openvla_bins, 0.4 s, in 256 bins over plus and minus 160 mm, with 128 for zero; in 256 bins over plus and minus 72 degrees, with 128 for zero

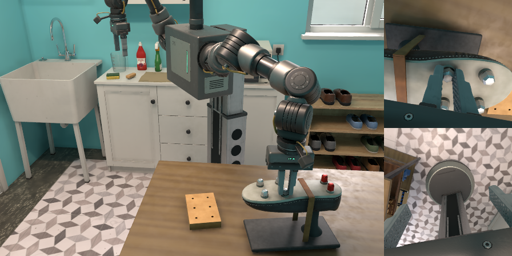R -305 -334 1517, 1 91 42, -44 -37 82, 110. L 248 162 932, 1 91 42, -100 -1 6, 15. Camera 726, -1 -91 -42

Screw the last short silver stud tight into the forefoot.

128 128 128 128 128 128 255 128 128 128 128 124 126 69
